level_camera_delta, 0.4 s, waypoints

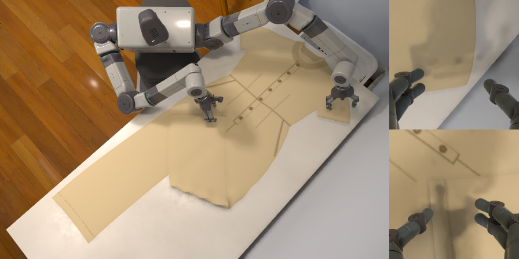R 86 1277 501, 36 92 -13, -13 -8 -99, 57, tips 0 -38 145, 12 37 146, -12 37 146. L 701 1290 539, 36 90 -24, 91 -40 -12, 83, tips 0 51 146, 12 -50 147, -12 -49 147. Camera 1351, 0 95 31, 100 0 0

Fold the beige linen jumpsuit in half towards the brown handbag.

R500502500499500500501t500500500i500500500m500500500 L501503504500500500501t500500500i500500500
